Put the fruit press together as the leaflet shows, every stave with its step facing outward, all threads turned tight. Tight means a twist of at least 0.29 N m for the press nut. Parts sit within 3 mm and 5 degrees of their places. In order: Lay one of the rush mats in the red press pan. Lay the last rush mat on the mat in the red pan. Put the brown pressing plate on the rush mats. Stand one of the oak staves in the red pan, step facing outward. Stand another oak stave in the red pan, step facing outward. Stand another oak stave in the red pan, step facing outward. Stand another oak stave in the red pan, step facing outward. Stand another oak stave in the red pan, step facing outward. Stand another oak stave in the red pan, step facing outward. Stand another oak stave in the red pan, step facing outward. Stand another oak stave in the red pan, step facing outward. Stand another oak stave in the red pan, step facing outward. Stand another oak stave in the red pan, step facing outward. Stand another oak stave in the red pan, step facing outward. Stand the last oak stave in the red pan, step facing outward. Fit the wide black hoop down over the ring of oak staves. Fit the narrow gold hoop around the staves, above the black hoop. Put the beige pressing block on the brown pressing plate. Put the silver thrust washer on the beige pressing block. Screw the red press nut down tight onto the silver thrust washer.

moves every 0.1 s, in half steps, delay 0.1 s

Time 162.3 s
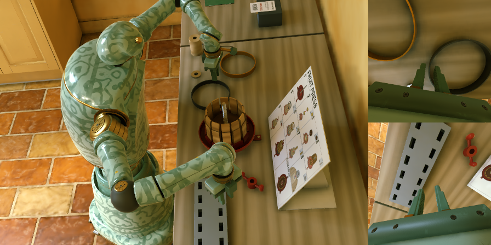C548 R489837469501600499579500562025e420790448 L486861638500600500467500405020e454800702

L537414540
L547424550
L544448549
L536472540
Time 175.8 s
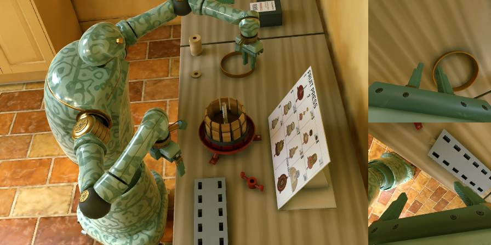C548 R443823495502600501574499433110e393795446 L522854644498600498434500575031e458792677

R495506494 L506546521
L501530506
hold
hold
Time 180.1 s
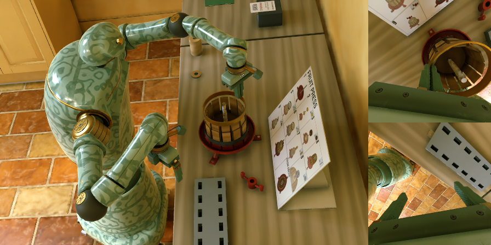C548 R442825493501600499574499433110e393795446 L508824570501600501425501434003e460779624

hold
hold
L498502501497500504500
L500508500496500506500
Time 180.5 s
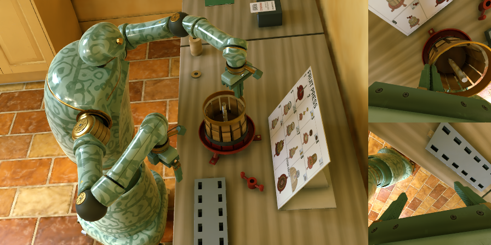C548 R442825493501600499574499433110e393795446 L508825571500600500425500434003e460779624

L500514500
L497516499
L497510499
hold
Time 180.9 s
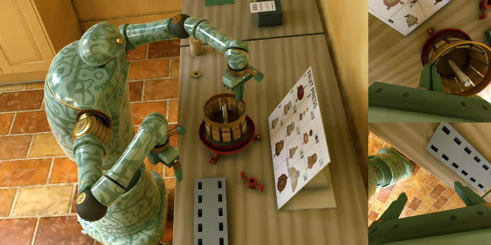C548 R442825493501600499574499433110e393795446 L508828571498600499425498434003e461781625

L498498501
hold
L498498501500500500513
hold
hold
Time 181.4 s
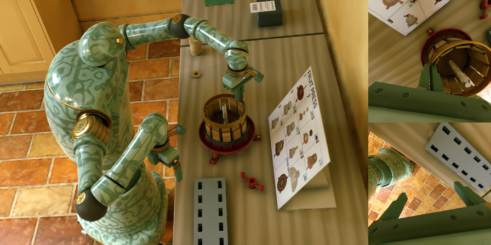C548 R442825493501600499574499433110e393795446 L508828571498600499425498434016e461781625

hold
L498496501
L498476501
L499456503
L494448510498502501500
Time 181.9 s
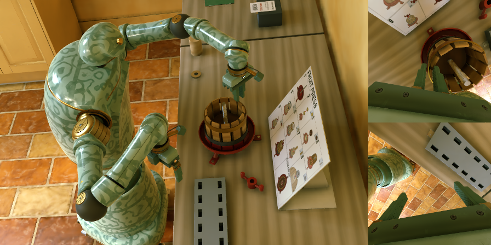C548 R442825493501600499574499433110e393795446 L508825571498600499425498434016e460779623

L490452525498506501540
L485466552498514501540
L475482577496518502540
L467496601493524504524
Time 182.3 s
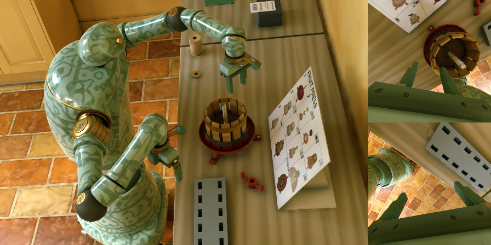C548 R442825493501600499574499433110e393795446 L505816578498600498420497440071e460773637

L464506616491530504500
L462512621491534504500e492518642
L460518622491536504500
L461520620489538505500
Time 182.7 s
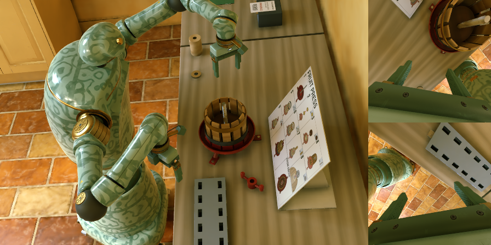C548 R442825493501600499574499433110e393795446 L498818599495600493410493457080e459774661

L461522620488540504500
L461522620487540502500
L459522621487542502500
L462520621487542502500
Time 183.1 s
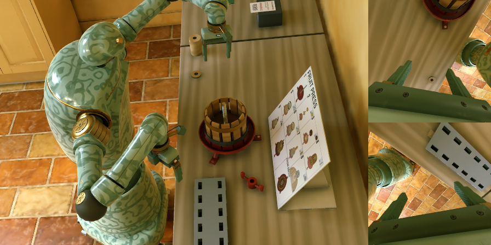C548 R442825493501600499574499433110e393795446 L489822625491599486402489485080e449780687

L462520621487542500500
L462522621485540501500
L461522620487540500500
L461522620486538498500
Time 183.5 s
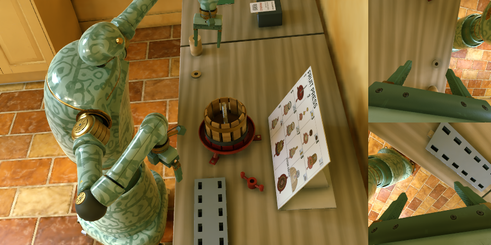C548 R442825493501600499574499433110e393795446 L479827653485596478403490520080e428789709

L462524621486536498500
L462530621487532497500
L465536613489530496500
L469540596492524497500
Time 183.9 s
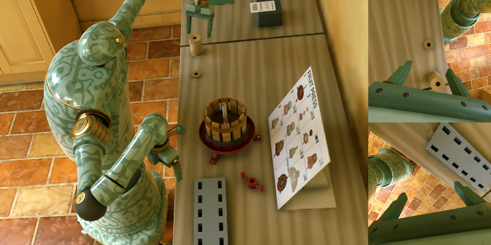C548 R442825493501600499574499433110e393795446 L471832675482594472410495543080e415794716

L477546571493518499500
L486550545
L495548521500506500500
L496528506
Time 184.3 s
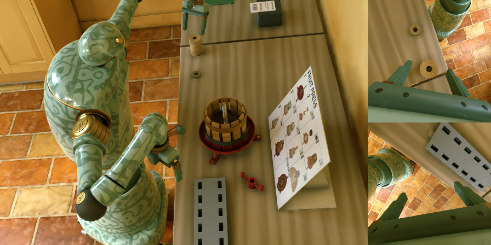C548 R442825493501600499574499433110e393795446 L465842691480593469416500555080e406800720

hold
hold
L500500500
L500504500
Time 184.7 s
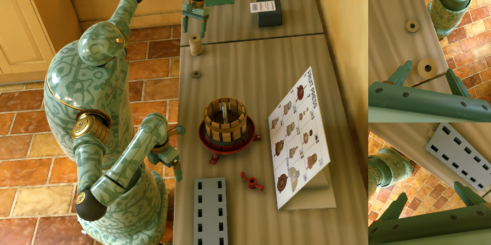C548 R442825493501600499574499433110e393795446 L465846692479593470417500556080e405801720

L501522497
L501540497
L501548497
L500548500
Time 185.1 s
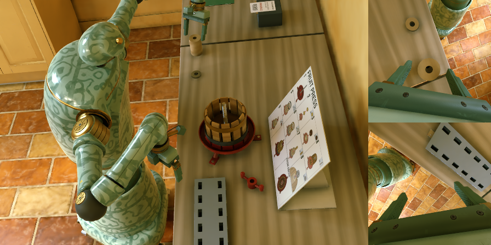C548 R442825493501600499574499433110e393795446 L465852691479593470417499556080e406802720

L498530501
L498508501500500500460
L500498500500500500460
L500498500500500500460
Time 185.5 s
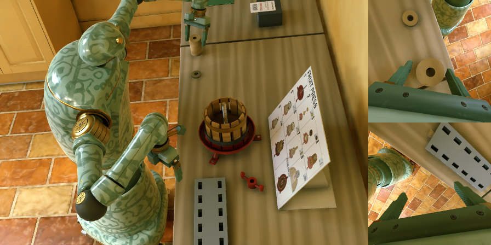C548 R442825493501600499574499433110e393795446 L465857691479593470417499556053e406803720

L500498500500500500490
L499494498499500498490
L499476494499500498490
L500454482
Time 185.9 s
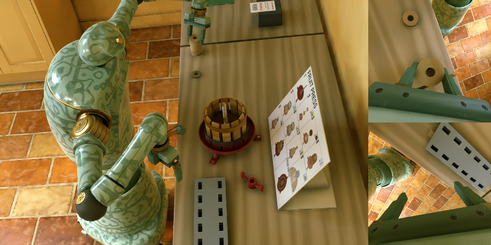C548 R442825493501600499574499433110e393795446 L465857691479593470417499556053e405803720

L507440456
L512436429
L515438408e546466484
L516442392e556460477
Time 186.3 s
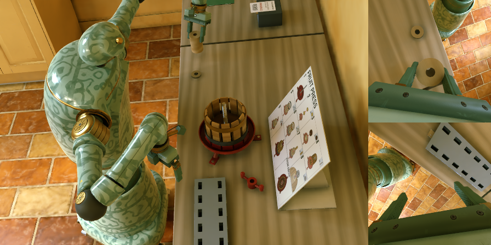C548 R442825493501600499574499433110e393795446 L467845682480593470417500556053e409800719

L517444385e565460470
L518450384e565466461
L519452381e571464454
L519450379e570462448
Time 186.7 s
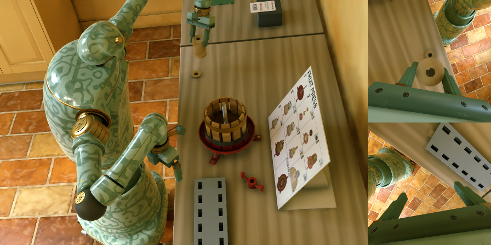C548 R442825493501600499574499433110e393795446 L472834659479593470417499556053e422791713

L519450379e572462438
L521450380e570462430
L521452380e567466423
L519452381e562464414
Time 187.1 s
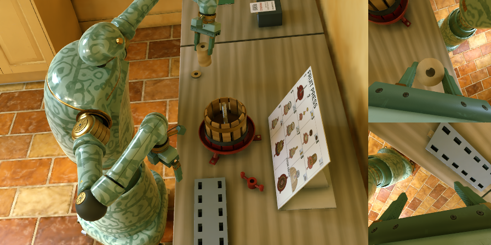C548 R442825493501600499574499433110e393795446 L477823633479593470417500556053e438783700

L519452381
L521450380
L519452381
L520452378
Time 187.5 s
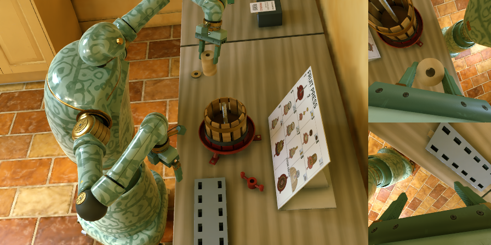C548 R442825493501600499574499433110e393795446 L483813607479593470417500556053e451775680

L520452378
L520454378
L520458378
L522466382
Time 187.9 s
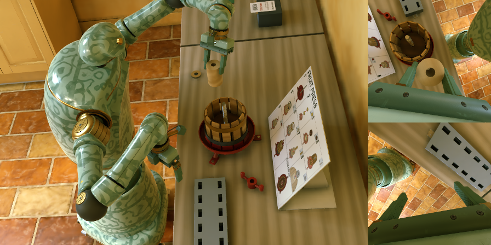C548 R442825493501600499574499433110e393795446 L488803581479593470417499556053e458769654

L518482402
L514498429
L510518457
L506532477
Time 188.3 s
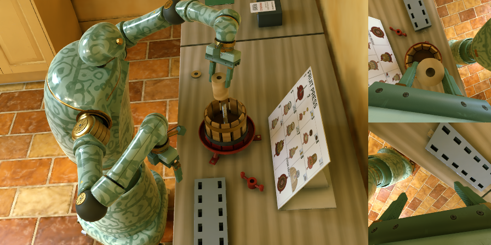C548 R442825493501600499574499433110e393795446 L492799560479593470417500556053e456768628

L503524492
hold
hold
hold
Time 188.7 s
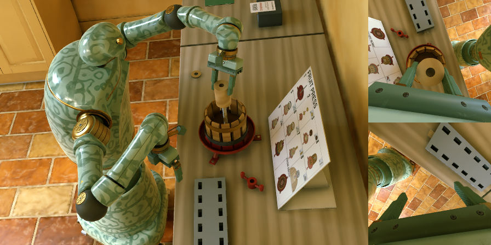C548 R442825493501600499574499433110e393795446 L493804557480593470417500556053e457771626

L501510502501500502500
L501524502
L500540500
L498550501
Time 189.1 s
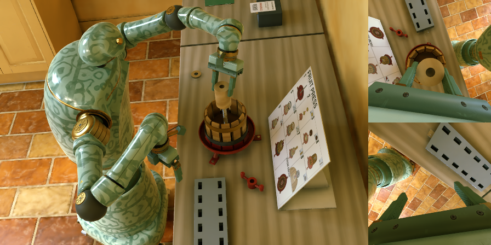C548 R442825493501600499574499433110e393795446 L493806557479593470417500556053e458772627

L499562503
L499568503
L498570501
L498568501
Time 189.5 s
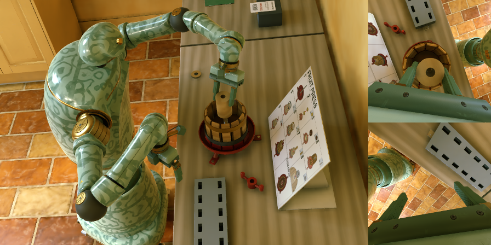C548 R442825493501600499574499433110e393795446 L493820558479593470417499556053e462779631

L498558501
L498544501
L498524501
hold
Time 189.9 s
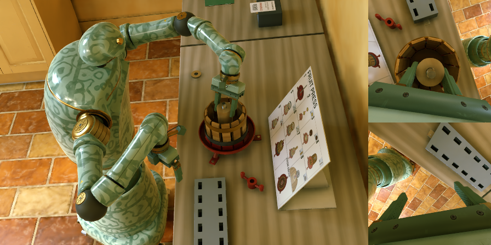C548 R442825493501600499574499433110e393795446 L493833557479593470417499556053e464786634

hold
L500500500500500500513
hold
hold
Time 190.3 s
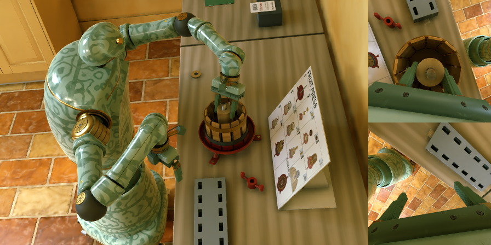C548 R442825493501600499574499433110e393795446 L493834557479593470417500556058e464786634

hold
L498486501
L498466501
L497444504
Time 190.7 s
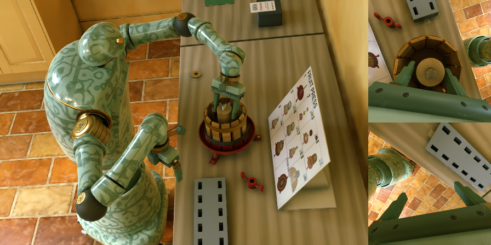C548 R442825493501600499574499433110e393795446 L493832558479593470417500556066e464785634

L495430509502500499500
L493432521504500498500
L489446537504500498500
L484468557504500496500
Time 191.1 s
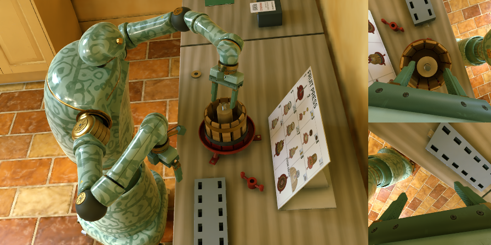C548 R442825493501600499574499433110e393795446 L492818561480594471417500556066e462777636

L480490581506500495500
L474510600506500495500
L470530611509500496500
L470544615511500495500
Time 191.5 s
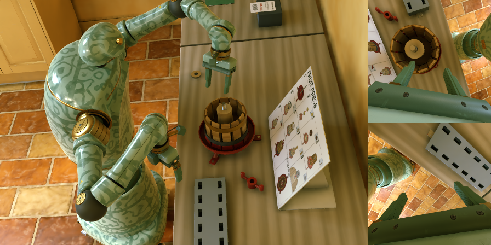C548 R442825493501600499574499433110e393795446 L487818579484596475417501555066e460775657

L470552615513502494500
L470554615512502492500e467508601
L470554615512500492500
L470556615513500494500
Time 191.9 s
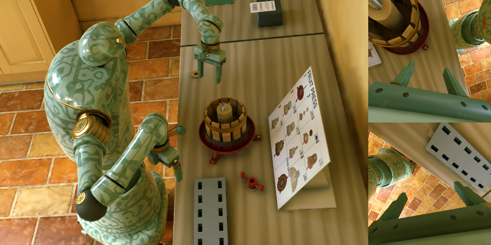C548 R442825493501600499574499433110e393795446 L480829603489598483417501556066e453778680

L469556613513500494500
L471556613513500494500
L471556613513500494500
L471560613512500492500
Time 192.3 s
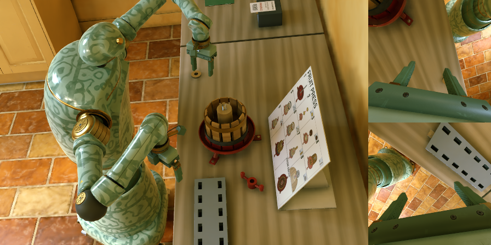C548 R442825493501600499574499433110e393795446 L473839624494599490417500556066e444782694

L470564611512500492500
L474566600511500495500
L479566579507500496500
L485564556505500497500
